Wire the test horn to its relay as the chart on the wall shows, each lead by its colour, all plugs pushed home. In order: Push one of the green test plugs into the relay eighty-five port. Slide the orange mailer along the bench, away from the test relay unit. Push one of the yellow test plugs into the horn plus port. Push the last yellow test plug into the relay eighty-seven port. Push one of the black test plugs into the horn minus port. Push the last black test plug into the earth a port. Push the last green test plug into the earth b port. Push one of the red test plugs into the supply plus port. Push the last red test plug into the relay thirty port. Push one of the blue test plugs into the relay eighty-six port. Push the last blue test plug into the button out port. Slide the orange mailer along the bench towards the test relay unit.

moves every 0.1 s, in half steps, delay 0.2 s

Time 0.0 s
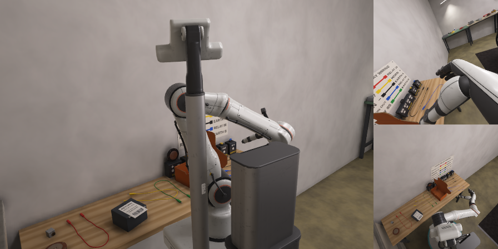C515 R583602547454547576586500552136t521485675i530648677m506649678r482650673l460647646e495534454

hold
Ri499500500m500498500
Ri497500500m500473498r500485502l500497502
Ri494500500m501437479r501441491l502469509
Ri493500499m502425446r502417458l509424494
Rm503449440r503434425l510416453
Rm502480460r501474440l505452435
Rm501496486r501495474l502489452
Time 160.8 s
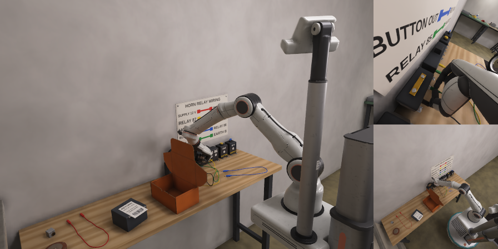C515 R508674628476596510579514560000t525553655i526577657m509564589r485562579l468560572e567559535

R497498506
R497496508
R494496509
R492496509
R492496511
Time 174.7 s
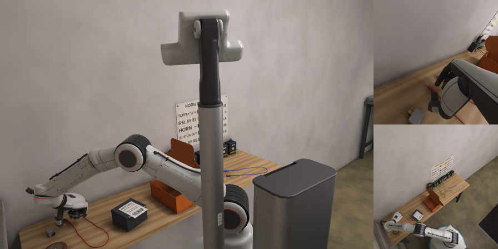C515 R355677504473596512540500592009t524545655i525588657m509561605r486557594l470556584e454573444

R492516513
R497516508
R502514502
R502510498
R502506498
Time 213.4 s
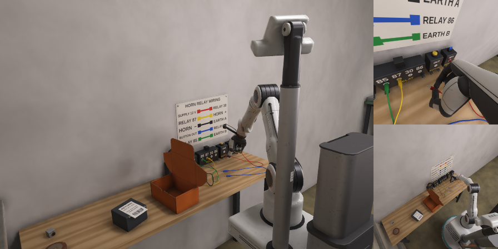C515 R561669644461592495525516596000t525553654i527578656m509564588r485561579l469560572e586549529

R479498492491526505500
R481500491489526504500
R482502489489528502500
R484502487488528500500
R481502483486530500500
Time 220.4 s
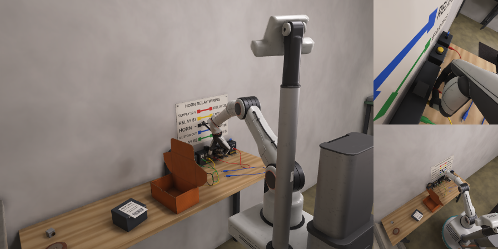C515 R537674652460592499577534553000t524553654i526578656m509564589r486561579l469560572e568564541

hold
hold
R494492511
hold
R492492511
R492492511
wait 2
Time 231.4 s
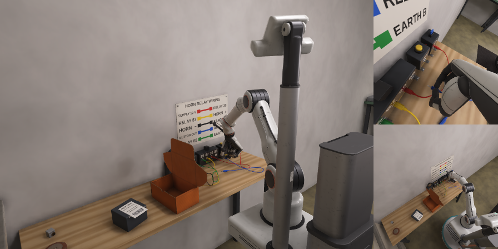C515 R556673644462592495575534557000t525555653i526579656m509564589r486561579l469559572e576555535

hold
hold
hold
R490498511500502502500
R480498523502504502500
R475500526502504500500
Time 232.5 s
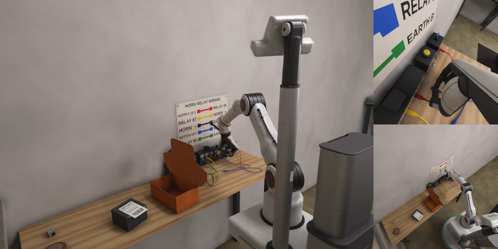C515 R550674651461592498577534555000t525554654i526579656m509564589r486561579l469559572e573560539

R493498507
R495496505
R495496505
R495498505
R495500505
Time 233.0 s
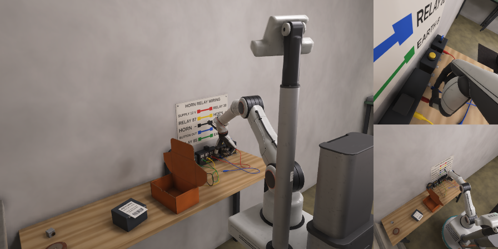C515 R548673655461592498577534554000t525554654i526579656m509564589r486561579l469559572e572563541

R495498505
R497496504
hold
hold
R498494502
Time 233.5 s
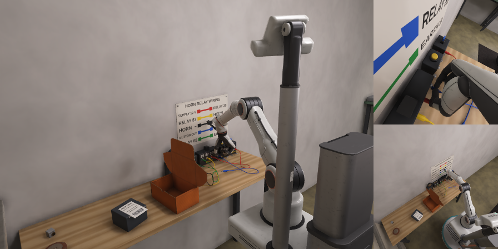C515 R547674656461592498577534554000t525554654i526579656m509564589r486561579l469559572e571565542

R495494505
R493494505
R493494505
R495494505
R493494507502500502500
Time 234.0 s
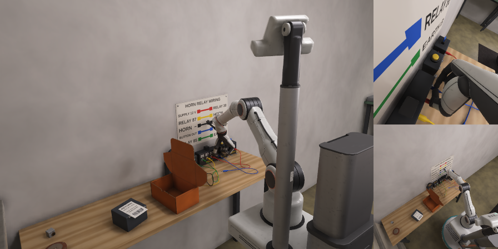C515 R546674657461592498577534554000t525554654i526579656m509564589r486561579l469559572e571565543

R493494507
R490494509i506472479
R490494509
R491494507
hold
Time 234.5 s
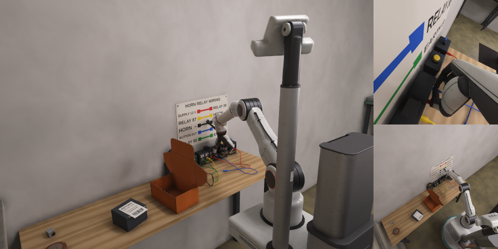C515 R545674658460592498577534554000t524554654i526579656m509564589r486561579l469559572e571566544

hold
R493492507
R490490509
R490490511
R488490510t506527483i506473481
hold
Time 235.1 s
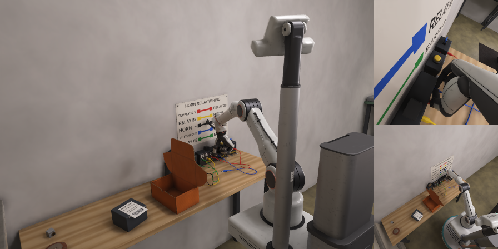C515 R545674659460592498577534554000t523555654i526579657m509564589r486561579l469559572e571567544

R490490509
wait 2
R495490505
R498492502
R500492500
R500492498
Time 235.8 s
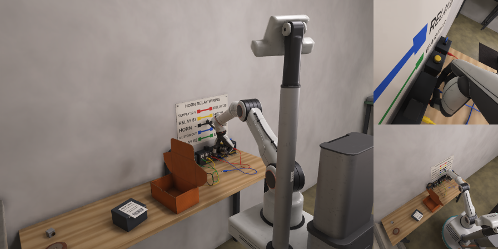C515 R545674659460592499577534554000t522555654i526579657m510564589r486561579l469559572e571567544

R500492498
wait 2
Rt503514492i503485491
Rt500500499i500499500
Rt500499500i500501500
Rt500498500i500501500
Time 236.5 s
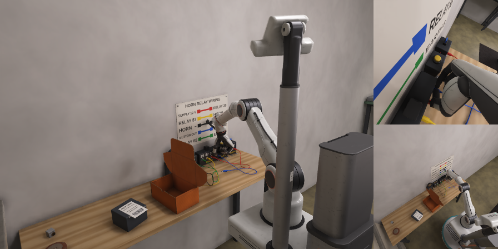C515 R545673659460592498577534554000t523555654i526579657m510564589r486561579l469559572e571566544

Rt500498500i500502499
Rt500497500i500502499
Rt501493500i499508499m500499506r500498505l501498505
Ri499507500m500498510l500498504
Ri499504500m499498511r500498509l501497508
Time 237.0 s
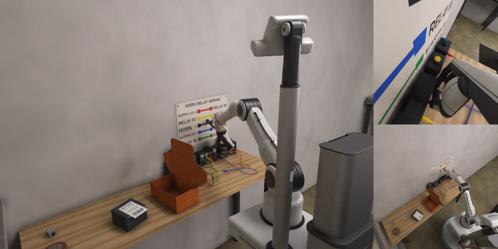C515 R545673659460592499577534554000t523552654i526582657m510564589r486561579l469559572e571566544

Rt501498501m499500508r500498507l501499504
R503496496m500500503r500500505
R505490497m500500503r500500503l500500502
R509484497m500500503r500500503
R513480496l500500502
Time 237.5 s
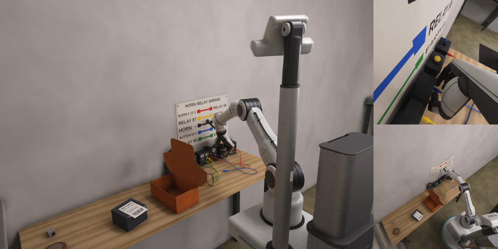C515 R545673659460592499577534554009t524545655i525589657m509562602r486558590l469556580e571566544

R518470491500496500500r500499502l501500502
R527458486502490502500l501500502
R530460481507478507500l501500502
R525476474514466510500l500499502
R519488469517460509500
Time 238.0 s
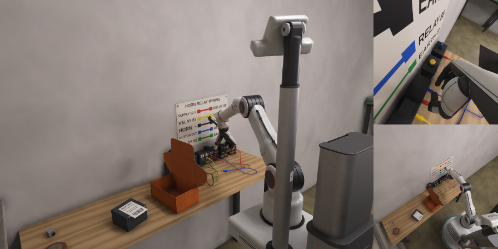C515 R549666657460592498575534557009t524545655i525589657m509561605r486557594l470556583e574561540

R514492466519460507500
R512494465517464505500
R512498465514468502500
R509498467512472500500
R507498469510474500500
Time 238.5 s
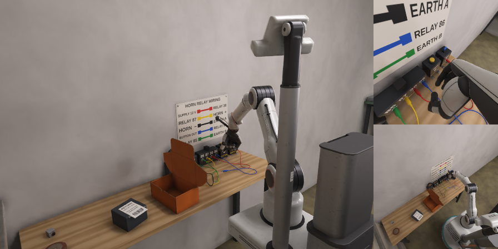C515 R554662649455589496548527584009t524545655i525589657m509561605r486557594l469555585e582550530

R507498469511476498500
R505502468509478497500
R505504468507478497500
R505504468507478497500
R505506468507478497500
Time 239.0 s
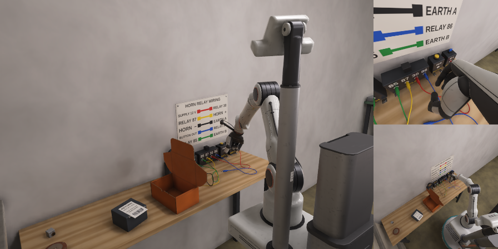C515 R556663641458591495526517595009t524545655i525589657m509561605r486557594l469555585e585545524

R505506468507476495500
R506508466507478495500
R504510464507478497500
R504510464507478497500
R506510464507478495500
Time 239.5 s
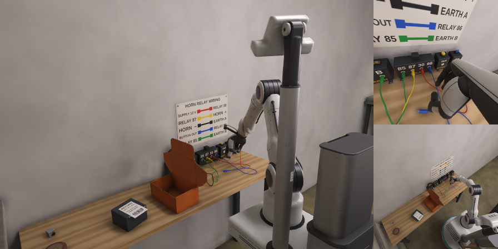C515 R557665632464593493506510599009t524545655i525589657m509561605r486557594l469555585e587542521

R506512463507476495500
R504516462509478495500
R503520468507480497500
R500526474504484499500
R497528483504490499500
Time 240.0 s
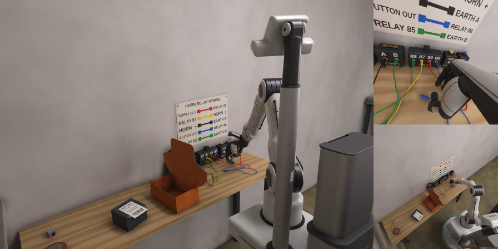C515 R559669623470595493485502599009t524545655i525589657m509561605r486557594l469555585e588541518

R492530487502494498500
R493522493
hold
hold
hold
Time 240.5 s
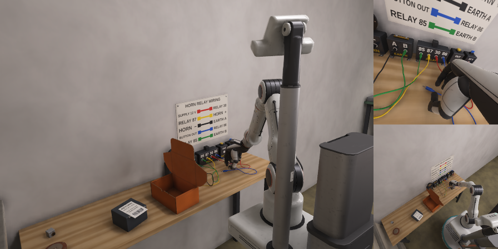C515 R558677619472596494477500597009t524545655i525589657m509561605r486557594l469555585e589542520

R500498498
R498502498
R492508499
R488510500
R488512500
R490512500500502502500
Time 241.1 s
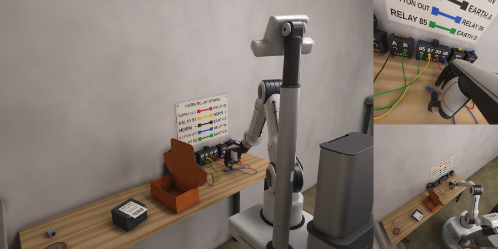C515 R557678619472596494477500597009t524545655i525589657m509561605r486557594l469555585e588543521

R489512502
R492510501
R496512499
R498514498
R500510498
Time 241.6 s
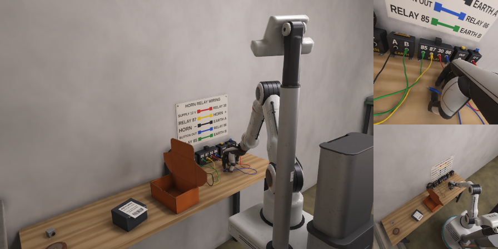C515 R554681619471596493477500597009t524545655i525589657m509561605r486557594l469555585e587545524

R500506498
hold
R500502498
Rt500502500i500497500
Rt500504500i501495500
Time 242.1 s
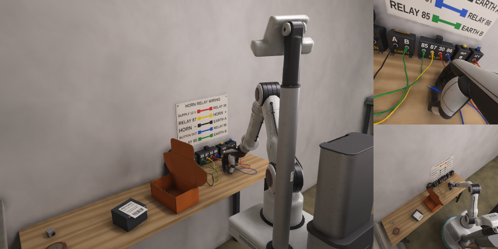C515 R554684619471596493477500597009t525545655i525589656m509561605r486557594l469555585e587546526

Rt500504500
Rt500503500i501495500
Rt499502500i500495500
Rt499502500
Rt499503500i500495500
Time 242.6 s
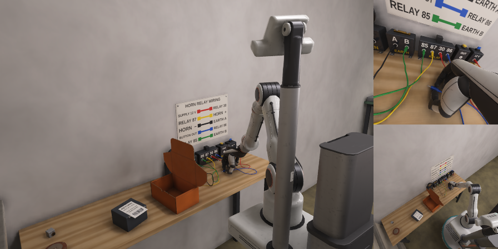C515 R554684620471596493477500597002t525549654i526583656m509561605r486557594l469555585e587546526

Rt500503500
Rt500499500i500499500
Rt501511495i502489494m500500498r500501498l501501498
Rt503522489i504479487m500500496r500500496l501501496
Rt504530483i506473481m500500495r500500496
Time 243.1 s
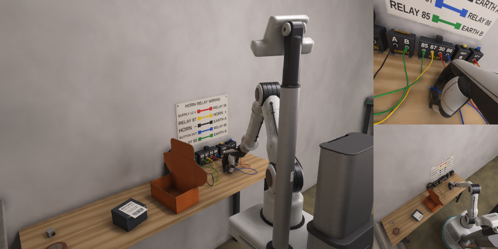C515 R554684620471596494477500597000t524551654i526579657m509561605r486557594l469555585e587546526

Ri506473482m500500495r500500496l501501496
Rt504529483m500500495r500500496l501501496
Rm500500496r500500496
Rt505529483i506473481m500500496r500501496l500501497
Rm500500496r500501496l500501497
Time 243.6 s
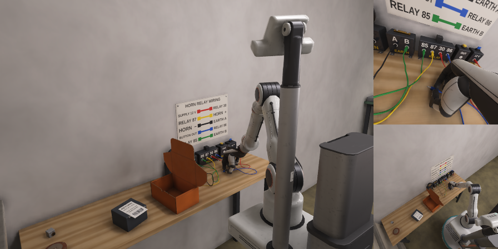C515 R554684619471596493477500597000t524553654i526577656m509561597r486557587l470557578e587546526

R500498498m500500496r499501496l500501497
R500494498m500501497r499501497l500501497
R500484498t504528484i505474482m500501497r499501497l500501497
R502466500500502500500t504524487i505477486m500501497r500501497l500501497
R505454505500506502500t503520489i504481488m500501496r500501497l500501497
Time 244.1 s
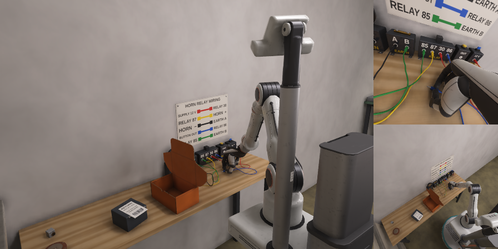C515 R554684619471596493477500597000t524553654i527577656m509562591r486558581l469559574e587546525

R510454516497512504500t502516492i503484491m500501497r500502498l500501498
R514462527493516505500t503518490i504482489m500502499l500501500
R515472533491520507500t503521488i504480487m500501501r499503500l500500501
R516480535489522504500t504524486i505477485r499502501
R518484535491522505500t504527484i506475482m500500502l501499501
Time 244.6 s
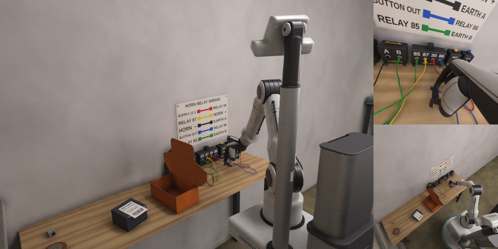C515 R556673624467594493487503599000t524553654i526577656m509564587r486560578l468560571e587543521

R517484533491524505500t505530482i506472480
R517484531491524505500t504528483i506473481
R517486531493524503500
R518490527494524501500t504529482i506472480
R516492525494524501500
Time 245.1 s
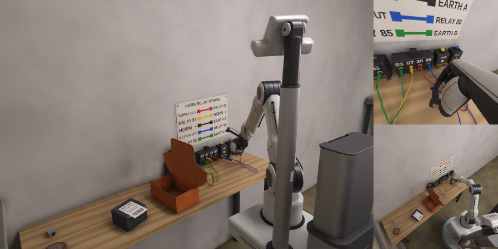C515 R560669634461592492509512599000t524553654i526577656m509564589r485562579l468560572e588544523

R516494525494524501500
R516496527494526501500
R516498525496526501500
R515500523496526501500
R515498523496526499500
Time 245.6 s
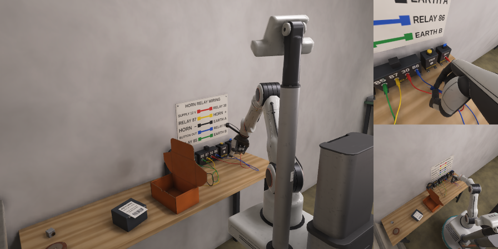C515 R565668642457590496531519593000t525553654i527577656m509565589r485562579l468560572e588546526

R514500525494526497500
R514500525494526497500
R515502523492528497500
R515504521493532495500
R515506523493532493500
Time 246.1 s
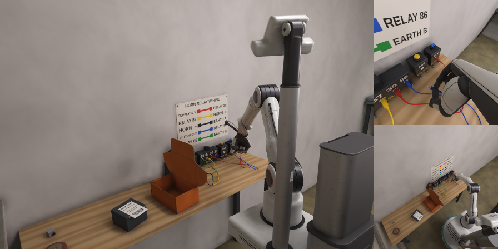C515 R569668649457590501553524581000t525553654i527577656m509565589r485562579l468560572e586549530

R508508526493530491500
R502512527495528491500
R493516527499520494500
R488516526501512496500
R491510515
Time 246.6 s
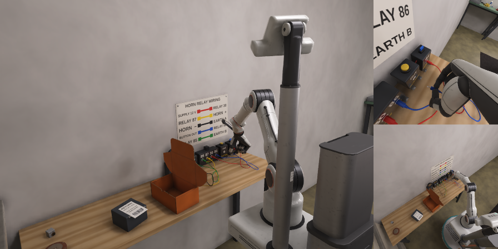C515 R571671657463593507575525562000t525553654i527577656m509565589r485562579l468560572e583555536

R497502504
Rt504528483i505473481
Rt504524487i505477485m500500498r500501498l500501499
Rt503520489i504480488m500501496r500501497l500501498
Rt502516492i503484491m500501497
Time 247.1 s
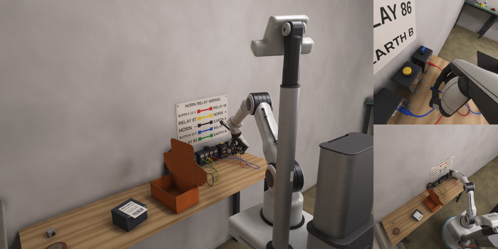C515 R570673660465593508577524559000t525553654i527577656m509565589r485562579l468560572e581559540

Rt502514493i503486492m499500500r500500499l501500500
Rm500499502r500500501l501499501
hold
hold
R490498509498504498500
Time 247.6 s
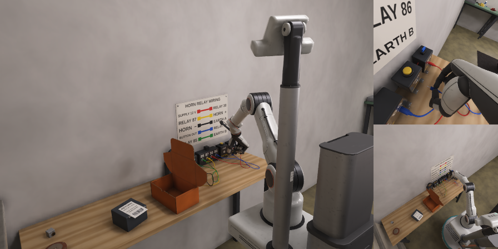C515 R570673660465593509577524559000t525553654i527578657m509565587r486562578l468560571e581559540

R483498519496506497500m500500501r500500501l501500501
R478500521496506497500t502515492i502484490
R483498519498506498500t502518490i503482488
R487496516t503521488i502479486
R490498513t503524486i502477484
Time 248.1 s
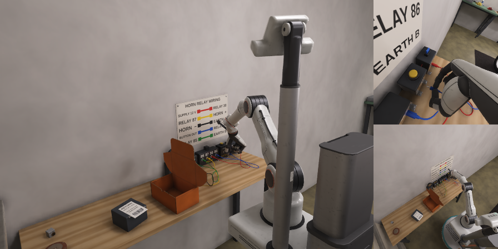C515 R566674664466594508580524555000t525553654i530577657m509564588r486562579l469560572e578563543

R492498509t505527484i506474482
R495498505t504524487i505477485r499500499
R495498505t503519489i504481488m500501498r499501498l500501498
R495498505t502515492i503485491
R495498505t502514493i503486492m500500499r500500499l501500500
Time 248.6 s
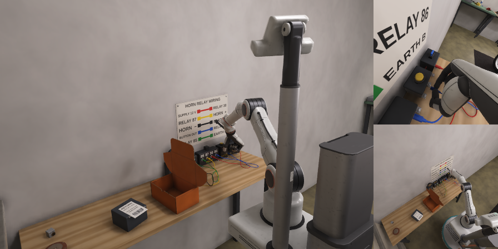C515 R564674667467594508580524555000t524553655i526577657m509564588r485562579l469560572e577566545

R495496503m500499501r500500501l501499501
Rt503516492i503485491m500499502r500499501
R498496502t503518490i503482488l501499501
Rt504522488i504479486
Rt504524486i505477484
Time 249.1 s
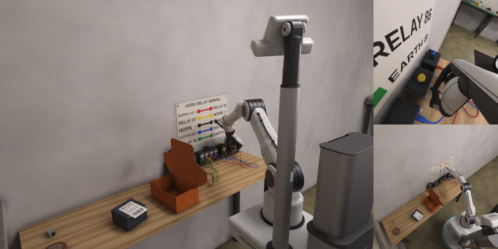C515 R563673668467594508580524555000t524553655i526578657m509564588r486561579l468560571e576568546

Rt505527484i506474482
Rt506530482i506472480
hold
hold
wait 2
R497498504
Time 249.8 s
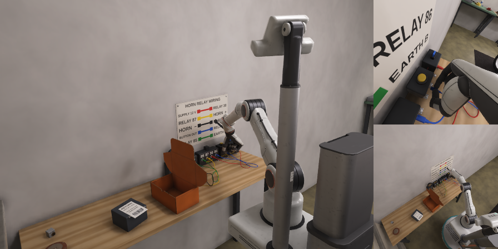C515 R563674668467594508580524555000t524554655i526578657m509564588r486561579l469559571e576568546

R495498505
R495496505
R495496505
R495496507
R493496507
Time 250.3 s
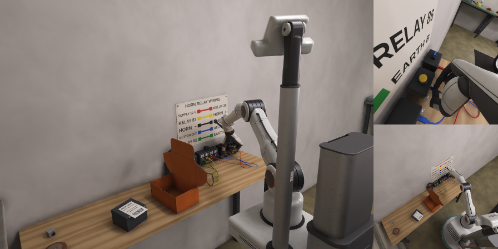C515 R563674669467594508580524555000t524554655i526578657m509564588r486561579l469559571e576569546

R492496509
R490496511
R490496511
R490496511
R493496507
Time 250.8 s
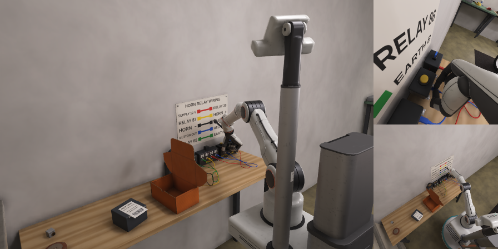C515 R562674670467594508580524555000t523554654i526578657m509564588r486561579l469559571e576570547

hold
hold
hold
R490494509
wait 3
R495496505
R499496504
R502496500
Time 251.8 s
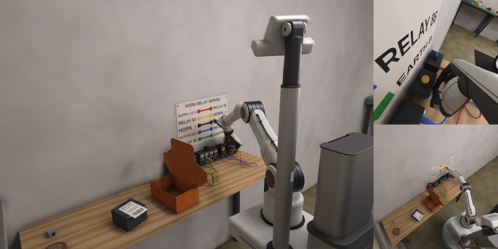C515 R562674670467594508580524554000t523554654i526578657m509564588r486561579l469559571e575571548

R502496498
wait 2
Rt503516492i503484491
Rt499500500i500499500l500500501
Rt500499500i500501500l500500501
Rt500498500i499502500l501500500
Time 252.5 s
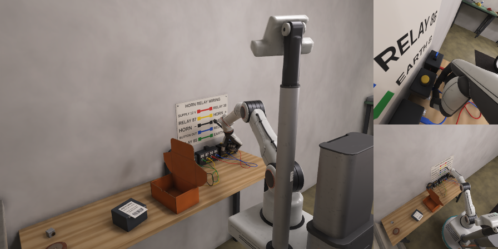C515 R562674670467594508580524555000t523554655i527578657m509564588r486561579l469559571e576570547

Rt500498499i499502499l501500500
Rt500498500i499503500
Rt501491501i499509500m500498506r500498505l501498504
Rt501493500m500497510
Rt501497500m500497511r500497510l501497508
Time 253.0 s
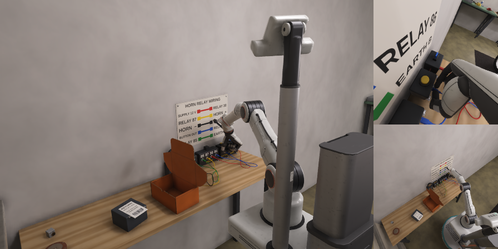C515 R562673670467594508580524555002t523550655i526581657m509564589r486561579l468559572e576570547

Rm500500509r500499506l501499505
Rm500501506r500500505
Rm500500503r500500503l501500502
R503494496i500500499m499500502r500500503l500500502
R505490495r500500503l500500502
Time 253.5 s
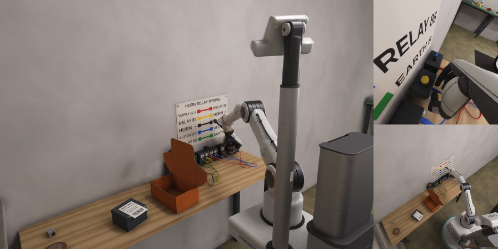C515 R562673670467594508580524555009t524545655i525589657m509562604r486558590l469556580e576570547

R507484495r500499502l501500503
R509478493r500499502l501500502
R507466485500498498500
R503450472501498496500l500500501
R483438453501494492500
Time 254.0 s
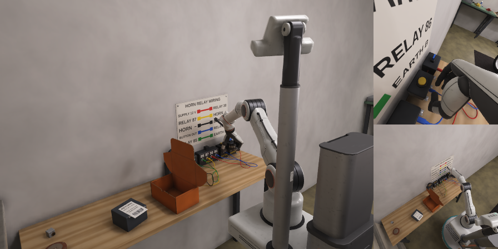C515 R564670669467594508580523555009t524545655i525589656m508561605r486557594l470556584e576568546

R456434434500490486500
R433436424501488482500
R420440422503486480500
R413444425503484482500
R410446432501484484500
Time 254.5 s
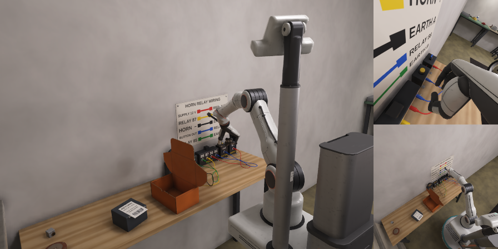C515 R554654654477597508578513561009t524545655i525589656m508561605r486557594l469556585e573553533

R407448438500486486500
R403450439502486488500
R400450441502486488500
R402448443502484488500
R400448445502484488500
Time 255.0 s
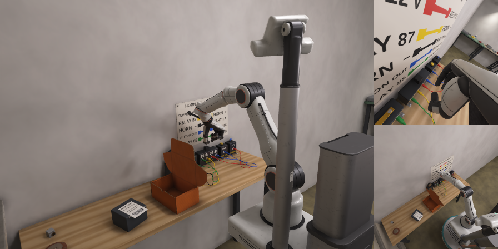C515 R529639636490599510570500572009t524545655i525589656m508561605r486557594l469556585e565545518

R400448445502484488500
R402448445504482488500
R400448445504482487500
R404450444505482485500
R403452439505478485500
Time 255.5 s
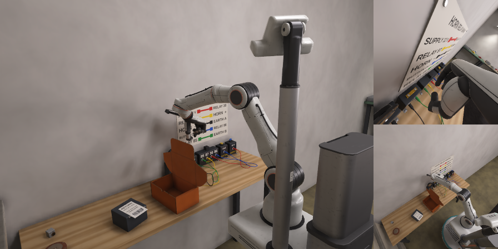C515 R503625621500599513557489581009t524545655i525589656m508561605r486557594l469556585e557543509

R403454435503476482500
R404460431503476480500
R405472426503474480500
R408482420502472478500
R413494415500472476500
